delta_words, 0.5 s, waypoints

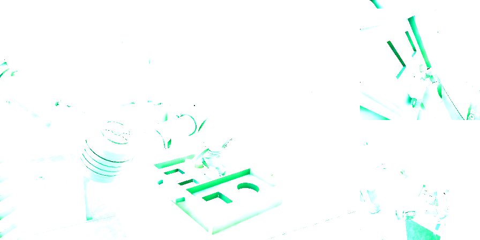R 118 459 915, 45 84 30, -56 0 83, 30, tips 15 14 124, 15 74 125, 6 45 62, -10 43 56, -22 41 51. Base. Camera 495, 1 31 95, 100 -2 0

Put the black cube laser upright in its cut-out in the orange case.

R right 8 up 55 near 1 cw 3 open 19t500488500i500517500m500498508r500498505l500498505 B500500500
